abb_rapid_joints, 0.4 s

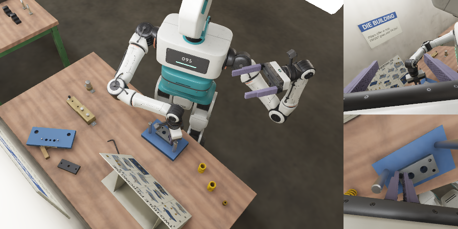R joints 72 7 -81 94 -108 97 141, 393 36 60, 0 1 -100, -84 -55 0, 11. L joints 29 53 52 130 -53 92 -8, 282 251 491, 51 -85 -15, -85 -47 -22, 128. Torso joints 403. Base. Camera 1012 154 1283, -53 -12 -84, -32 94 7
T_ROB_R: MoveAbsJ [71.7,7.3,-80.6,94.2,-107.5,97.5,141.2], vmax, fine, tool0;
T_ROB_R: g_MoveTo 11.2;
T_ROB_L: MoveAbsJ [29.4,52.6,51.6,130.2,-52.8,91.5,-7.8], vmax, fine, tool0;
T_ROB_L: g_MoveTo 128.0;
Set_torso [403.3];
Set_base [0.0,0.0,0.0];

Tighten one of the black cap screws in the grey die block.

T_ROB_R: MoveAbsJ [70.7,6.9,-79.4,93.7,-108.3,98.7,154.9], vmax, fine, tool0;
T_ROB_R: g_MoveTo 26.2;
T_ROB_L: MoveAbsJ [29.4,52.6,51.6,130.3,-52.8,91.6,-7.8], vmax, fine, tool0;
